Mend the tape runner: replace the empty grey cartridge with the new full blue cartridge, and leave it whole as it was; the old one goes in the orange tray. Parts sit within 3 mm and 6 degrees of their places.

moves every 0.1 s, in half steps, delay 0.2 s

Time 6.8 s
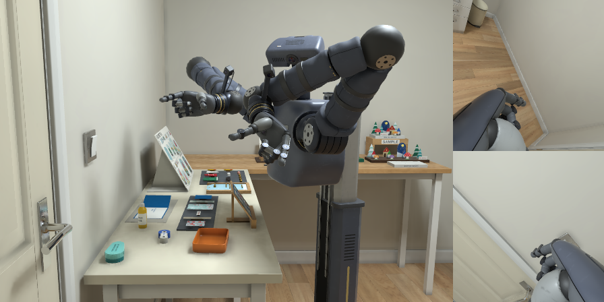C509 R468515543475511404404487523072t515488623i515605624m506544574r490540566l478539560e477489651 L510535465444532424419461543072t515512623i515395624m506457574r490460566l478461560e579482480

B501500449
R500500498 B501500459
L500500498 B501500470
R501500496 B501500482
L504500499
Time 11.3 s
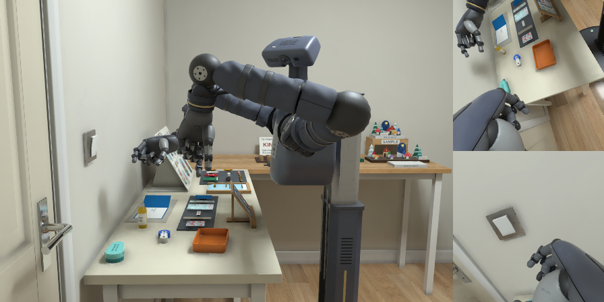C509 R440560554482550415402493517036t515511624i515582625m506544574r490540566l479539559e477510664 L488550483505594467537468413044t515493625i515412626m506457574r490460566l479461560e566517463

R487530493508496500500 L496526501520472510500t500492500i500507500m500500499r500500499l500500499
R485536491508494500500e494518491 L491528502521472508500t500496500i500504500m500500499r500500499l499500500
R484538491511496498500e492522488 L483532503523472509500t500489500i500509500l500500499
R484540491511496496500e492526488 L478538508523472509500t500501500i499500500m500500501l500500501
R484540491511494498500e492532490 L471542513524472505500i500499500m500500501l501500500
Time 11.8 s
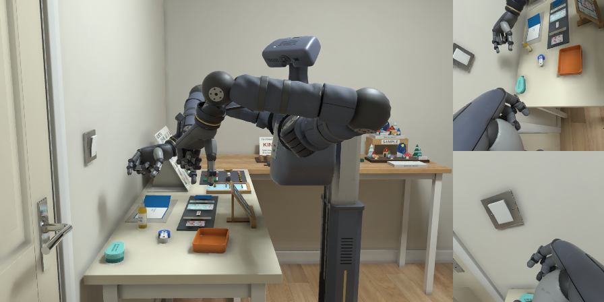C509 R437569552486557419401493512036t515511624i515582625m506544574r490540566l479539559e475516662 L486558484502599488562490422037t515489624i515417625m506457574r490460566l478461559e575515466

R483540493511494498500e494524489 L464546515524472503500
R483540493511494498500e496516481 L454550517524474501500
R484540491511494498500e495522483 L447552522527474499500
R484540491511496498500e495528485 L442554525527474497500
R484540491511496498500e496524479 L437554528525476497500
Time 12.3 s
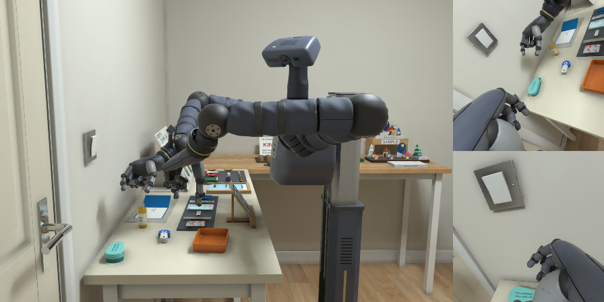C509 R432581550492565425400495506036t515511624i515582625m506544574r490540566l479539559e473523658 L475571490501599512580507441039t515490624i515416625m506457575r490460566l479461559e570519463

R484540491511494498500e498512477 L435554530525476495500
R484538491511494498500e498518479 L433554529525476495500
R484540491511494498500e498526481 L431554531526474493500
R484540491511496498500e499522475 L428554533526474491500
R483540493511496498500e501512474 L428552533524474491500
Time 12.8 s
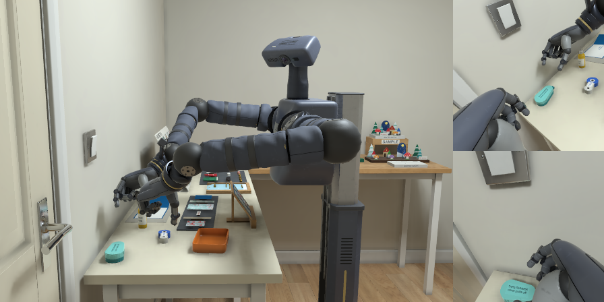C509 R428592548497573431400497500036t515511624i515582625m506544574r490540566l479539559e472529653 L457586499501593537592513464039t515490624i515416625m506457575r490460566l479461559e555534460

R484538491511494498500e501518474 L428554535524474491500
R485536491511494498500e501524476 L428552535522474490500
R485534491511496498500e502532482 L428552535521474488500
R487530493508496500500e502526482 L428550535521474488500
R491526496506498499500e501520484 L432548533519474487500
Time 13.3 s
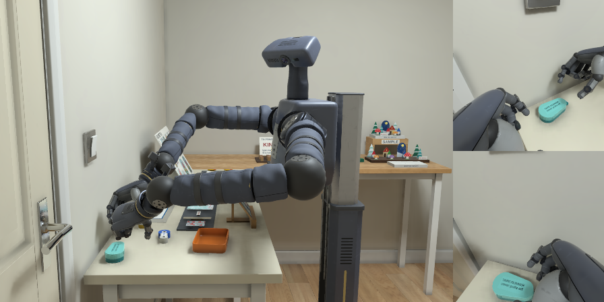C509 R424603545502579439400499495036t515511624i515582625m506544574r490540566l479539559e472535646 L437600509499582557599508490039t515490624i515416625m506457575r490460566l479461559e538554464

R493518496504498499500e502516490 L446538526514480491500
R495514497504498499500e502518492 L464526519509486494500
R496506497 L482512509505492497500
hold
hold
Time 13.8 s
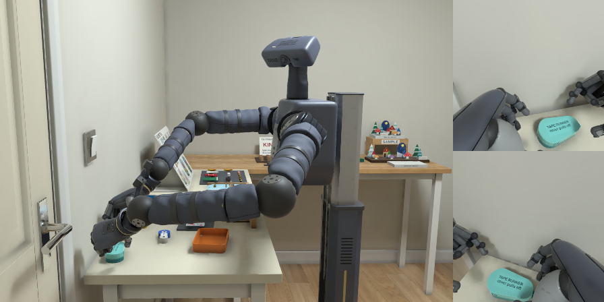C509 R421608544504582443400500493036t515511624i515582625m506544574r490540566l479539559e473539643 L424609516496574567600499506039t515490624i515416625m506457575r490460566l479461559e527562469

hold
R500508490e502520492 L496510518
R498518477e505538483 L493524535
R499526465e510546469 L491532545
R498528461500500502500e513552464 L491536545500498502500
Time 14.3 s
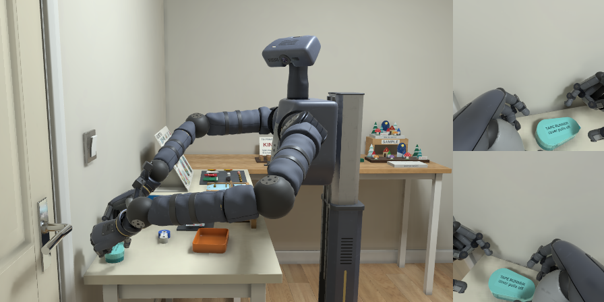C509 R422610542504582443400500493036t515511624i515582625m506544574r490540566l479539559e473544641 L423611520496574567600500506039t515490624i515416625m506457575r490460566l479461559e526564470

R500528469e513546468 L493534533
R499526484t500505500i500496500e512534482 L498532518t500495500i500504500
R499522494t500506500i500495500e509528494 L501528506i500505500
R500522500t500506500e507526497 L502526502t500495500i500505500
R500514502t500504500i500495500 L500514502t500496500i500505500
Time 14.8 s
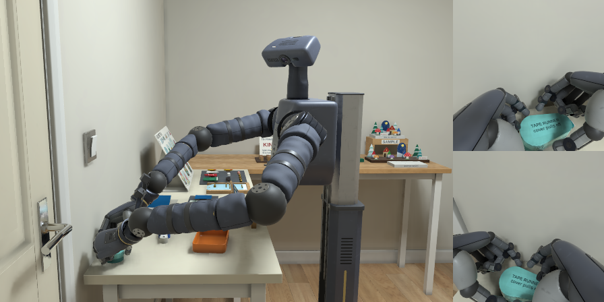C509 R421617535504582443400500493032t515514624i515579625m506544574r490540566l479539559e476554635 L422621527495574567600501507034t515487624i515419625m506457575r490460566l479461559e523568474

Rt500504500i500495500 L500504500t500497500i500505500
Rt500499500i500499500 Lt499501500i499500500
R500500500t501515498i501486498m500500498r500501498l500500499 L500502500t500486498i501514498m500500498r500500499l500500499
Rt502530492i503471492m500500497r500500497l500500497 Lt501470493i503530492m500500497r500500497l500500498
Rt504542485i505460485m500500497 Lt503458486i506541485l501500497
Rm500500497r500500497 Lm500500497r500500497
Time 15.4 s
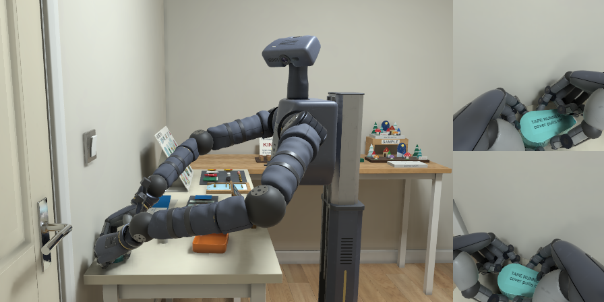C509 R421619535503582443400500493025t515518624i515574625m506544573r490540565l479539558e477556634 L422622527495574567600501507029t516484624i515423625m506456573r490460565l479461558e523569474

Rt504542484i506459483m500500497r500500497l501501498 Lt504457485i507541484m500500497r500500497l501499497
R500498500m500500497l501501498 Lm500500497
R500490498m500500497r500500497l501501498 Lm500500497r500500497l500500498
R500480500m500500497l500500498e498502510 Lt503458485m500500497r500500497l500500498
R500474500e498500512
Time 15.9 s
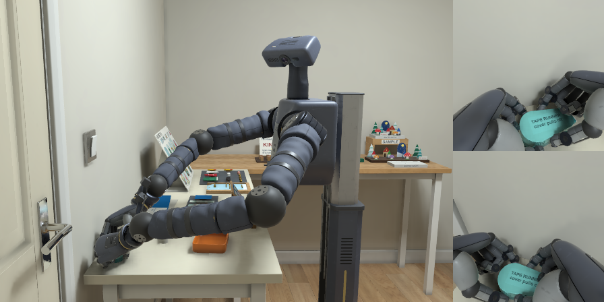C509 R421618535504582443400500493024t515520624i515575625m506544568r490540561l479540555e476556635 L422622527494574567600501507028t516483624i514424625m506456568r490460560l479460555e523569474

R500470500t506541484m500500497r500501497l500500498e496496509 L500504500498500498500m500500497r500499498l500499498
R500472502e496496509 L500502500
R500480500e498500508
R500488500m500501498r500501499l500501499 Lm500499498r499499499l500499499
hold
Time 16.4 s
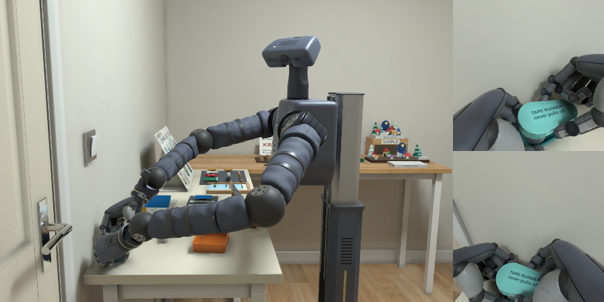C509 R421611535503582443400499493023t515521624i515574625m506544565r490541557l479540552e476555637 L422622527495575566600500507028t516483624i514424625m506456565r490459558l479459552e523569474

hold
Rr499501499l500501499 Lr500499499
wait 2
R513498517e497512526 L500498500t501477495i503522495
R527496536e495522556 L500496500t500499500i500501500
R542494557498500500500e493518578 L500494500t500501500i500498500
R553490570e494510591 Lt500502500i500497500r500501500
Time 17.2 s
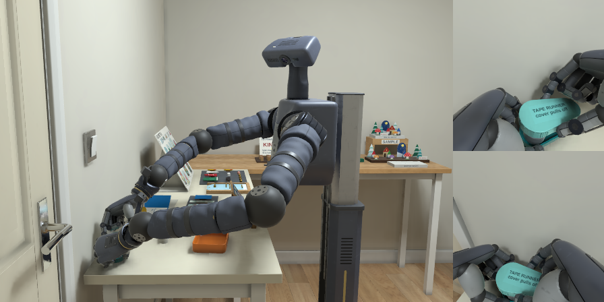C509 R423611538503582443400500493024t515521624i515574625m506545563r490542556l478542551e475558643 L422622527495575567600500507029t515483624i514424625m506455563r490458556l478459551e523569474

R559490575 Lt500503500i500497500
R560492577 L500496500t500509499i500493500m500501503r500501502l500501502
R560492579498498498500 L500484498t500506500i501494500m500500506r500502503l501503503
R557490581 L501470496t500494500i501505500m500501511r500501509l501502508
R553490584498500500500 L500466498t500487500i501513500
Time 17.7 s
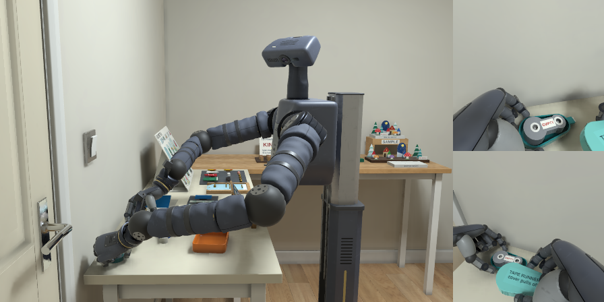C509 R438608557503581442400499494024t515521624i515574625m506545563r490542556l478542551e476560668 L422621527495574567600500507038t515490624i514417625m506456565r490459557l478459552e523568473

R550490587498500500500 L500470498498500500500l500500505
R543490590 L500480500496500499500t500489500i500512500
R535490591498498498500 L500488502496500499500t500492500i500504500
R526490595 L500492502494500501500t500492500i500504500
R517490597e549470591 L502494502494500501500t500498500i500504500
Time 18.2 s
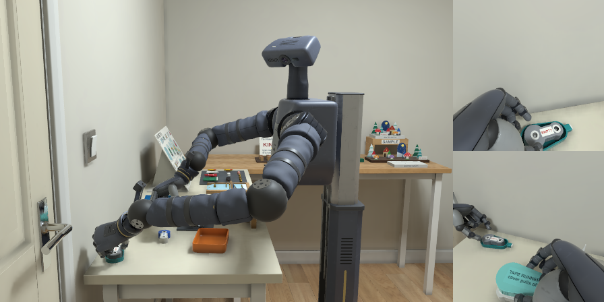C509 R451605580503580440400499494024t515521624i515574625m506545563r490542556l478542551e484559693 L422614527495576565600500507019t515477624i515430625m506457574r490460566l479461560e523565472

R510488594498500500500e554468586 L502494502494500499500t500497500
R507488587e558470579 L500494502494500499500t501492498i501510498m500500499r500500499l500500499
R504492570498498500500 L498494502494500499500t500498500i500502500m500499500r500500501l501500500
R502494549 L500494502494500499500t500490497i501510497m500500499r500500499l500500499
R503498525 L500494502494500499500t499504501i499497501m500500501r500500501l500500501
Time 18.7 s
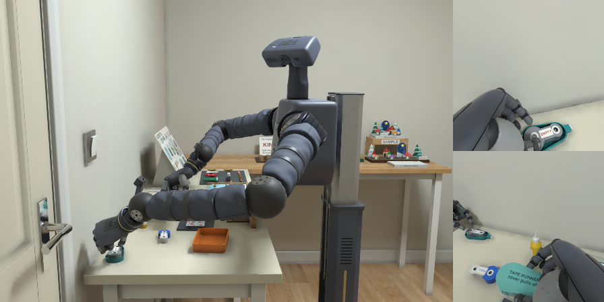C509 R455602605503579439400499494023t515521624i515574625m506545563r490542556l478542551e499552715 L422612527495579561600500507006t516469624i516438625m506457574r490460565l478461559e522563472

L500494502494500499500t499503501
R500500500 L500496502t500506502
L500496502496500501500
L500496502
L500498500498500500500
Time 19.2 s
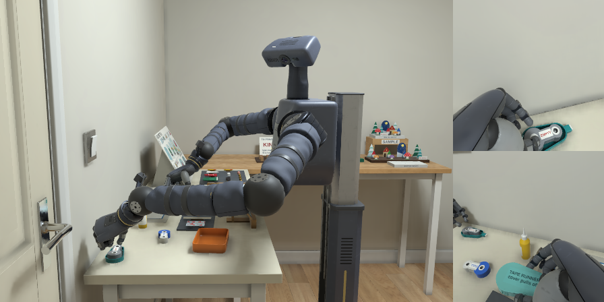C509 R456602610504579439400500493023t515521624i515574625m506545563r490542556l478542551e502551718 L421611527496582557600500507009t515471624i515437625m506457575r490460566l478461560e522562472

L500500500
hold
L500500502
L500508510
L498518520
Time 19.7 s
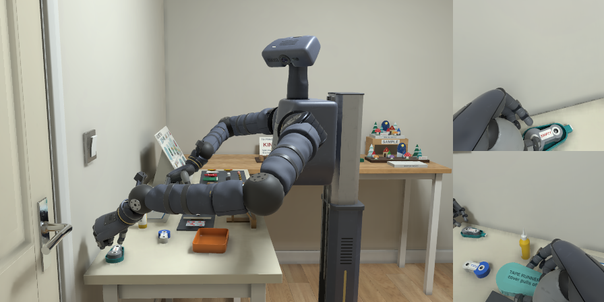C509 R456602610504579439400500493023t515521624i515574625m506545563r490542556l478542551e502550718 L421611527496583556600500507010t515471625i515436625m506456575r490460566l478461560e521562472

L498526528
L498528528500498500500
L498524520
R500500500 L500518512e493502505
L500516502
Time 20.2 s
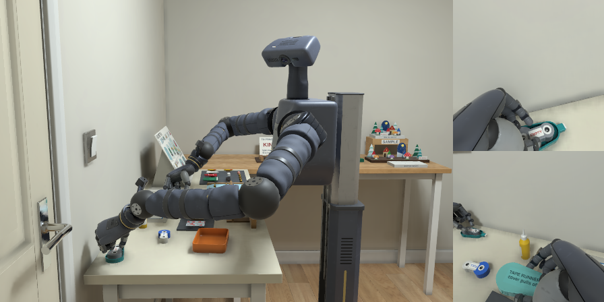C509 R456602610504579439400500493023t515521624i515574625m506545563r490542556l478542551e502551718 L421617534496583556600500508010t515471625i515436625m506456575r490460566l478461560e519565474

L500514500t500494500i501504500
L500512500t500498500
L500508500t500495499i501504499m500500499l501500499
Lt500489497i501509497m500500497r500500498l501500498
Lt501482494i502515494r500500497l501500497
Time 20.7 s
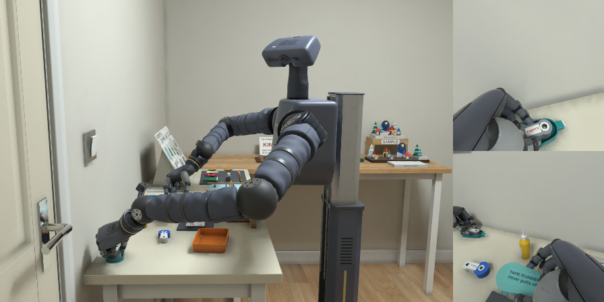C509 R456602610504579439400500493023t515521624i515574625m506545563r490542556l478542551e502550718 L421619534495583556600500508009t516470625i516437626m506456574r490460566l479461560e518565475

Li502516494m500500497
Lt500482494i502516494m500500497r500500497l501500497
Lm500500497r500500497
Lm500500497l501500497
L500502500i503516495m500500497r500500497
L502486500
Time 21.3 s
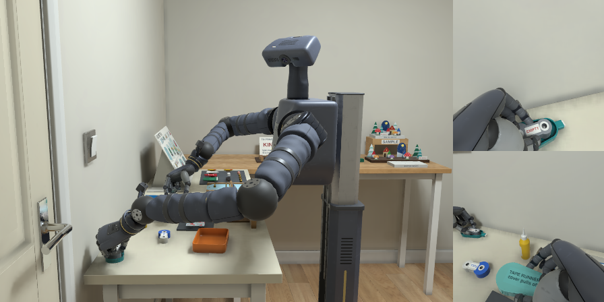C509 R456602610504579439400500493023t515521624i515574625m506545563r490542556l478542551e502551718 L421620534495583556600500508007t516469624i515438625m507456569r490460561l480461555e518566475

L502468500m500500497r500499497l500500498
L506452501500504500500
L515448505500508500500t502483495i502517494m500500497l500499498
L529462510500518500500
L540480514502530500500t503483495m500499498r499499499l500499499
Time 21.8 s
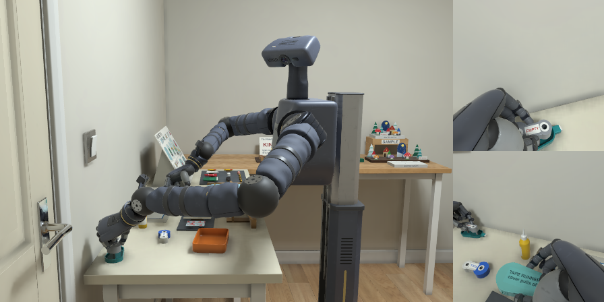C509 R456602610504579439400500493023t515521624i515574625m506545563r490542556l478542551e502550718 L422611535497583556600500505007t515469624i516437625m507456565r491460558l479461553e520562473

L546488515502534500500
L549492518502536498500
L551492518502536498500m500500499r500499499l500499499
L549492518500536500500
L551494518500536500500
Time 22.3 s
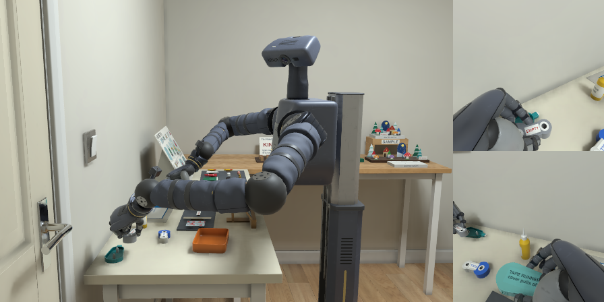C509 R456602610504579439400500493023t515521624i515574625m506545563r490542556l478542551e502550718 L436607539515582555597500475007t515469624i515437625m507455563r490459557l479460552e523561471

L551496520502536500500r500499499l500499500
L551496518502534498500
L551496518500534498500
L551496520500536500500
L551498520500536500500e494496501
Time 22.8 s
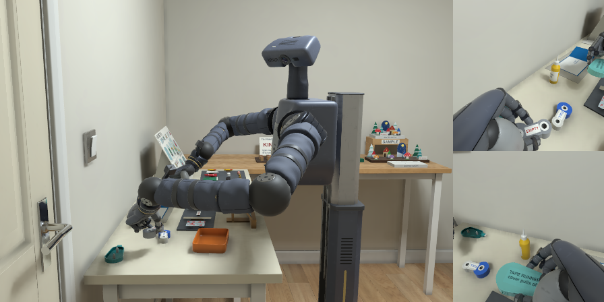C509 R456602610504579439400500493023t515521624i515574625m506545563r490542556l478542551e502550718 L451606543532582548583500445007t515469624i515437625m507455563r490457556l478458551e525561470

L549498520500536498500
L549498520500536498500
L551500520500534498500
L553500521500534498500
L553500521500536498500
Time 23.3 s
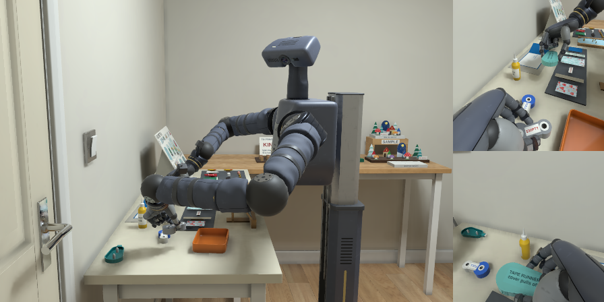C509 R456602610504579439400500493023t515521624i515574625m506545563r490542556l478542551e502551718 L465605548546582534560500420007t515469624i515437625m507455563r490457556l478458551e523562471

L553502521500536498500
L551502520500534500500
L551502520502534500500
L551502520502534498500
L549502520500534498500
